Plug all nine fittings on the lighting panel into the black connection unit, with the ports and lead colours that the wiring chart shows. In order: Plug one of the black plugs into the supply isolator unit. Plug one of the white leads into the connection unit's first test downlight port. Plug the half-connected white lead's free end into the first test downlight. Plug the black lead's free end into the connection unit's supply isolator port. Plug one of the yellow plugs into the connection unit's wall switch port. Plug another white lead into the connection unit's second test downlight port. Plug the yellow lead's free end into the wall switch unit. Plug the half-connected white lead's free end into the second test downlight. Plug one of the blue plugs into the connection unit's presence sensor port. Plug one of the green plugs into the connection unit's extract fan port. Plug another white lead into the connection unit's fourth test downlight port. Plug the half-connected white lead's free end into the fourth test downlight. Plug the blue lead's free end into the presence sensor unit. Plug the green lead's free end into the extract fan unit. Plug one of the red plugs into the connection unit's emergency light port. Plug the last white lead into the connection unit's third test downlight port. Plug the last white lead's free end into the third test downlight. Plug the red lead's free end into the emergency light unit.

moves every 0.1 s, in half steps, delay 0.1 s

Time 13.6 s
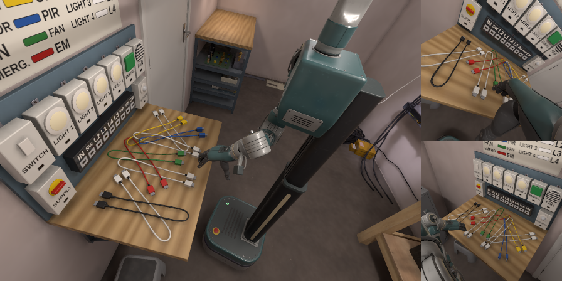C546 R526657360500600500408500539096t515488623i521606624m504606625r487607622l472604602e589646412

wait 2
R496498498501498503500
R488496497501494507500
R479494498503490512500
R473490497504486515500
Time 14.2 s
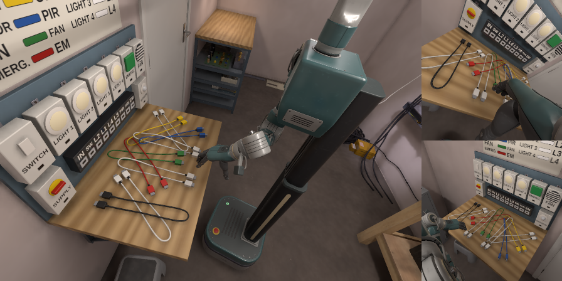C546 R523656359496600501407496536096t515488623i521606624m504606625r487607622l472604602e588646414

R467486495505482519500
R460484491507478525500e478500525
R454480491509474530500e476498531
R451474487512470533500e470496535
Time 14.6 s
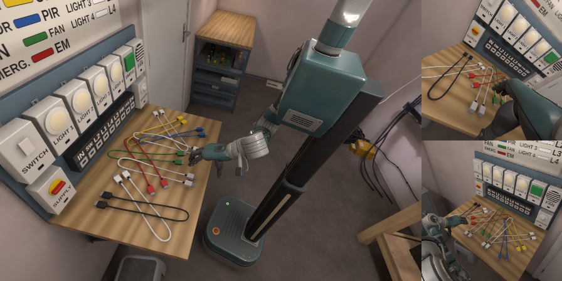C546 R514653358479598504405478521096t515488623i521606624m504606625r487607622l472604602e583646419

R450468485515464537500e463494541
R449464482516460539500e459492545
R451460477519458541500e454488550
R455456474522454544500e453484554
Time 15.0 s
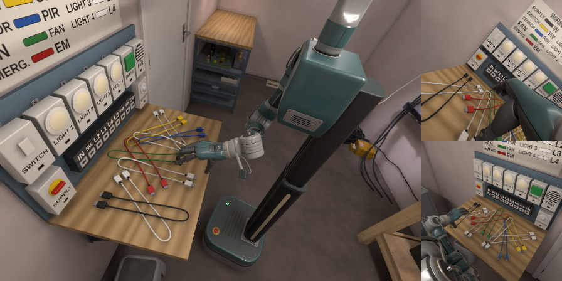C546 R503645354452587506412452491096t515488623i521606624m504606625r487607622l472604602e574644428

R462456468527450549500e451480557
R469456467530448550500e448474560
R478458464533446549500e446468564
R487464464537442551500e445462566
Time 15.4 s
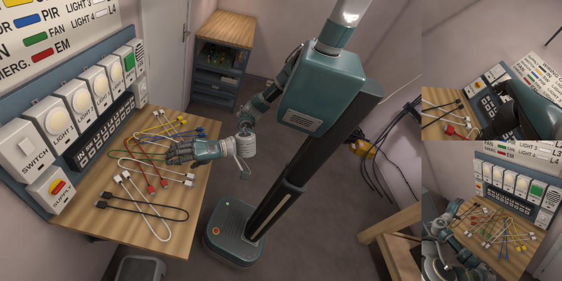C546 R495635348424565499443433451096t515488623i521606624m504606625r487607622l472604602e564639439

R498470464540440552500e445454567
R509476465542438553500e445448567
R520476465541438555500e447442562
R534476462538436553500e446438553
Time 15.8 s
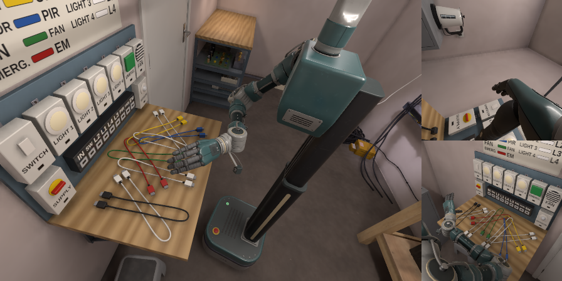C546 R495628340409536478497442419096t515488623i521606624m504606625r487607622l472604602e552629452

R549474458536432553500e446434544
R565476456535428550500
R576482461536426548500
R584496471538426547500
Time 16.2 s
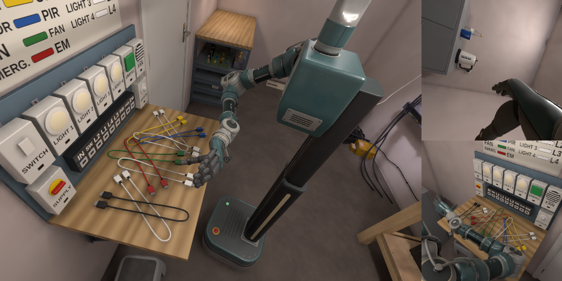C546 R508623330421514440555473421096t515488623i521606624m504606625r487607622l472604602e541615460

R586514487544428545500
R580532506551430544500e452420510
R568548529555434544500e457420508
R553560554560438542500e465422506
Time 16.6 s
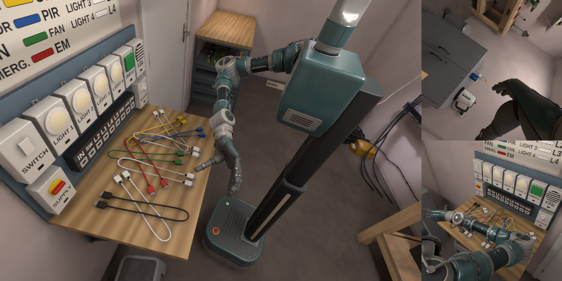C546 R525629331453519414588518456096t515488623i521606624m504606625r487607622l472604602e532599462

R535564574564442539500e469420506
R515566591568448538500e471418501
R496560605571454537500e476420500
R479548618574458536500e479420498
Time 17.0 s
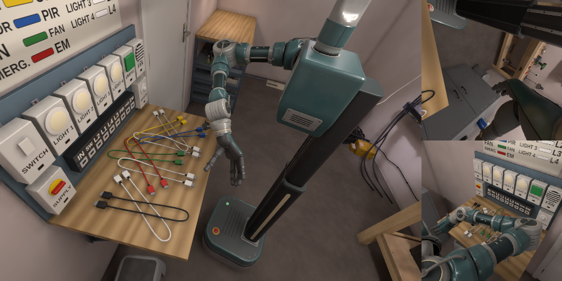C546 R529644350476550417585552507096t515488623i521606624m504606625r487607622l472604602e527583464

R463534626574464536500e483424493
R451518629572470536500e487422494
R442500629573476534500e490422493
R435482629571480533500e493426491
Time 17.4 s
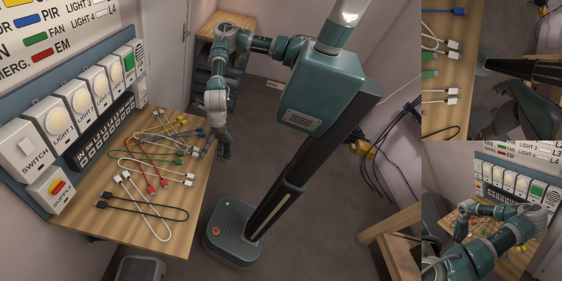C546 R520649378477580445564555553096t515488623i521606624m504606625r487607622l472604602e524567463

R432466621569484532500e496434489
R434452613564488532500e500438491
R438440602561492531500e501442492
R445432592555494528500e503444488
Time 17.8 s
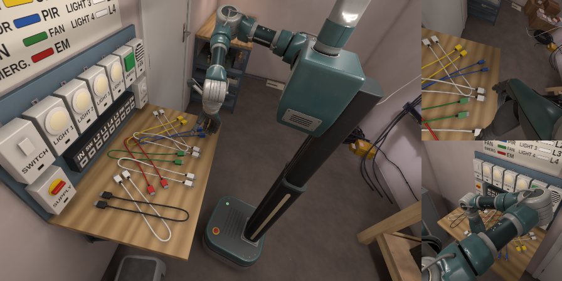C546 R505640404461590481547537580096t515488623i521606624m504606625r487607622l472604602e524554462

R452428581552496527500e504450491
R457428569547498527500e504458491
R464430558542500525500e505462489
R471432546536502522500e505466489
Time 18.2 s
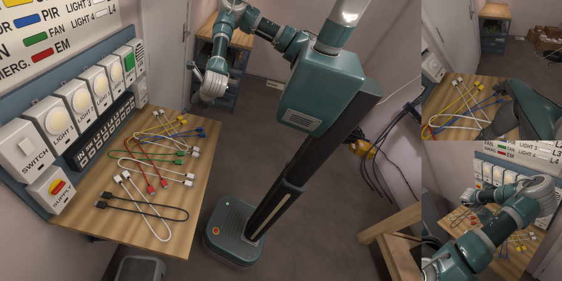C546 R495625421446583509540516590096t515488623i521606624m504606625r487607622l472604602e525544461

R479438539531502518500e505468489
R485448530526502516500e503478493
R488458523520502513500e502484494
R492468514516502509500e502490496
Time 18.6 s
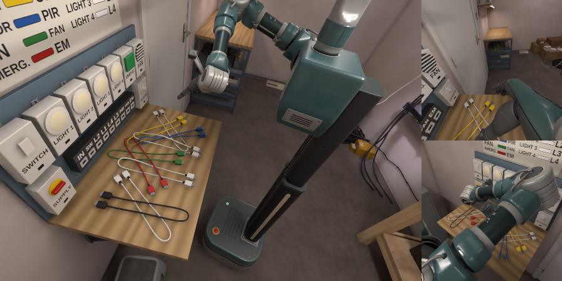C546 R491614429437574525540503592096t515488623i521606624m504606625r487607622l472604602e526539459

R495478507510502507500
R499490502
hold
hold
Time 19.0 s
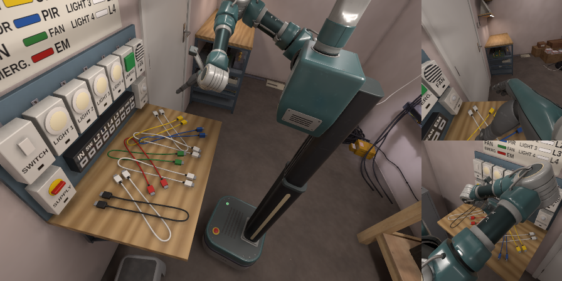C546 R490611430435571529541500591096t515488623i521606624m504606625r487607622l472604602e527538459

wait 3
R502500494
hold
R502498494
hold
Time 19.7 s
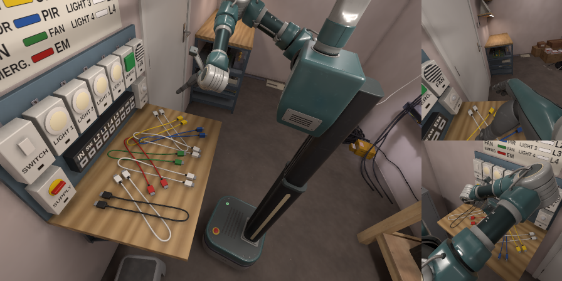C546 R490611430435571529541500591096t515488623i521606624m504606625r487607622l472604602e526538459

hold
B500501500
B500506502
B500515507
B500525512
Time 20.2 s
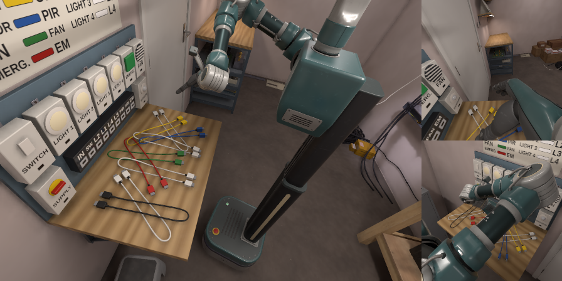C546 R489611428435571528540501592096t515488623i521606624m504606625r487607622l472604602e525538456

B500535516
R500500491 B499544519
B499552522
B499557525
